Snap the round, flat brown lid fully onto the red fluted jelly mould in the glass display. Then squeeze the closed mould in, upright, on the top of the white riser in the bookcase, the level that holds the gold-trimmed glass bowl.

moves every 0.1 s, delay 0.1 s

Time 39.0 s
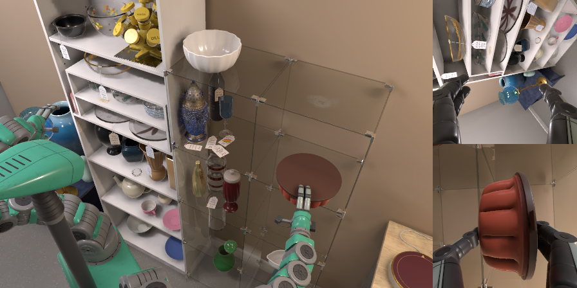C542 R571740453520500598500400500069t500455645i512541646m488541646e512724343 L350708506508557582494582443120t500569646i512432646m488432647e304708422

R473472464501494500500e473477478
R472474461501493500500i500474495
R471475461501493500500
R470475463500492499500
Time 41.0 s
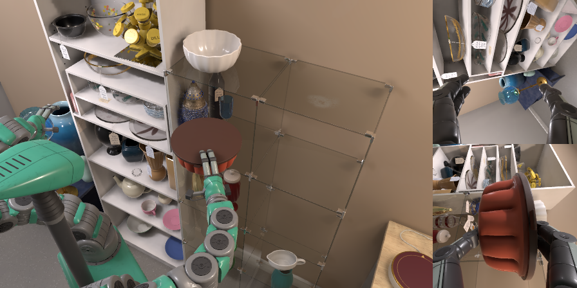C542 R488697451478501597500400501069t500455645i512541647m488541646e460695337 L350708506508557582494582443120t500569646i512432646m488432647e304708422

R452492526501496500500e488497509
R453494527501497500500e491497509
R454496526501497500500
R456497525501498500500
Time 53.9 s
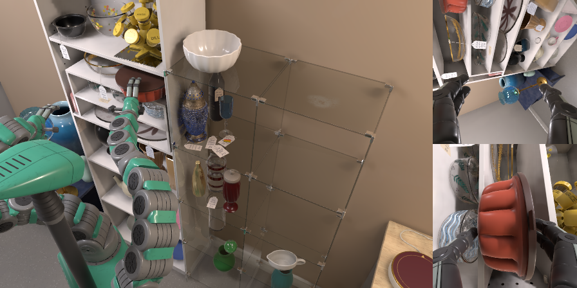C542 R421698547504500600499400500090t500446645i512553647m488553647e450690423 L350708506508557582494582443120t500569646i512432646m488432647e304708422

R499500484
R499499473
R499498466
R497499464499501500500e506496471
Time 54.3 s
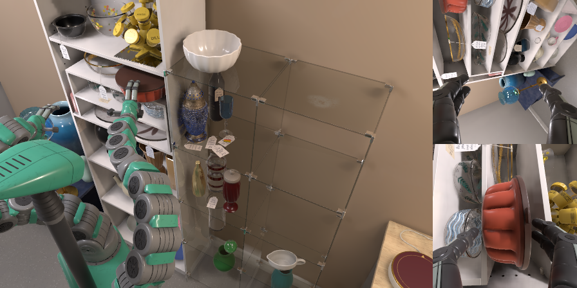C542 R421698541504500600499400500090t500446645i512553647m488553647e452689418 L350708506508557582494582443120t500569646i512432646m488432647e304708423

R493503467497501501500
R488509475495501501500
R482515488493501501500
R477520500491501500500
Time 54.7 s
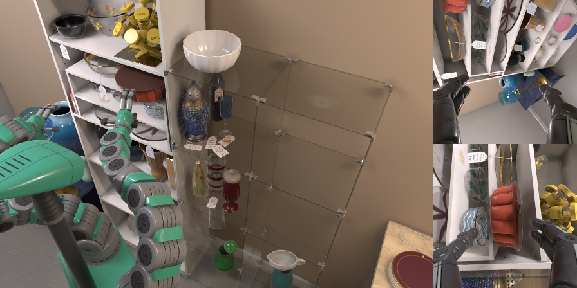C542 R418700528505503600500400503090t500446645i512553647m488553647e452687408 L350708506508557582494582443120t500569646i512432646m488432647e304708423

R475522504491502500500e478497512
R477522505491502501500
R481519510492502501500
R490514516494502500500
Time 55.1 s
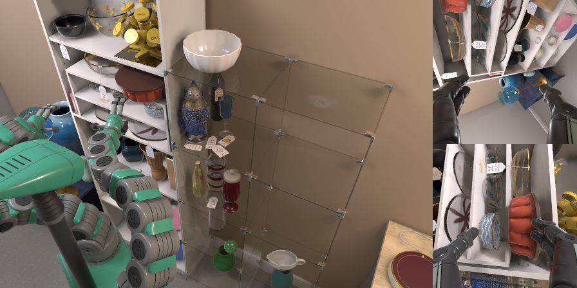C542 R408709528507515599501401515090t500446645i512553647m488553647e444686412 L350708506508557582494582443120t500569646i512432646m488432647e304708422

R501508520497502500500
R509503521
R512500522501501500500
R512499522
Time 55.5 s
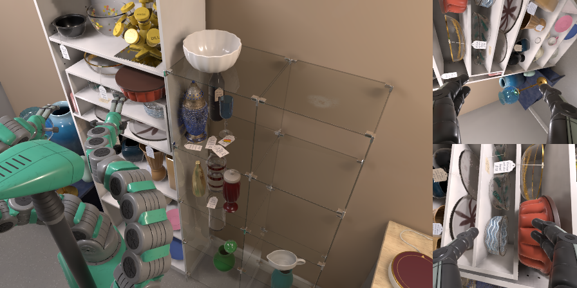C542 R408713536510521597502402521090t500446645i512553647m488553647e439687419 L350708506508557582494582443120t500569646i512432646m488432647e304708422

R512500522500501500500
R512501521
R512501521
R512499520
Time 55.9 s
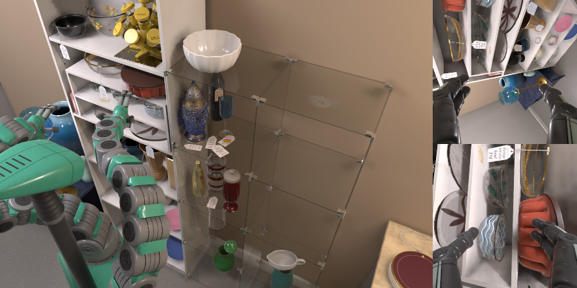C542 R413713546511522597502402522090t500446645i512553647m488553647e439688426 L350708506508557582494582443120t500569646i512432646m488432647e304708422

R510499518501500500500
R508500514
R504501507
hold
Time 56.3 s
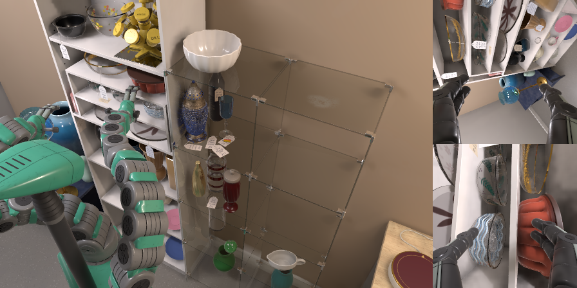C542 R417713553511521597502402521090t500446645i512553647m488553647e440689431 L350708506508557582494582443120t500569646i512432646m488432647e304708422

hold
R497500488e504500493
R494500476
R496499463498497500500
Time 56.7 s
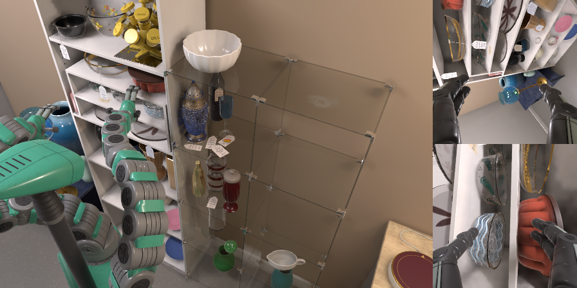C542 R417713552511521597502402521090t500446645i512553647m488553647e441689430 L350708506508557582494582443120t500569646i512432646m488432647e304708422

R501499456497494500500
R505499451497493500500
R507500452496492500500
R507499458496493500500e534502465
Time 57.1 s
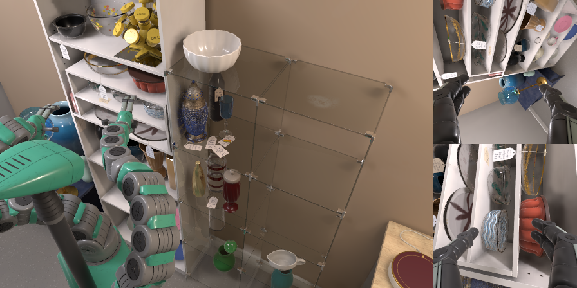C542 R417713534505522597501403522090t500446645i512553647m488553647e449687415 L350708506508557581494582443120t500569646i512432646m488432647e304708423

R506499465496494501500
R504500474497495501500
R503500480497496500500
R502500489
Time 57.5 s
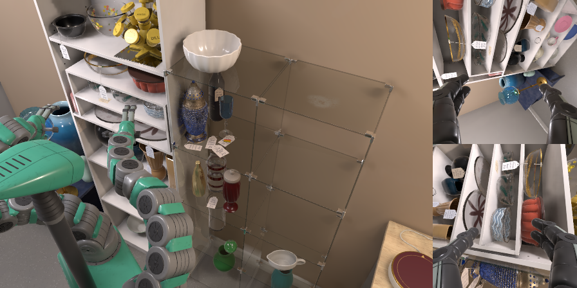C542 R419713519497526597499403526090t500446645i512553647m488553647e461688403 L350708506508557581494582443120t500569646i512432646m488432647e304708423

R501500497499499500500
hold
hold
hold
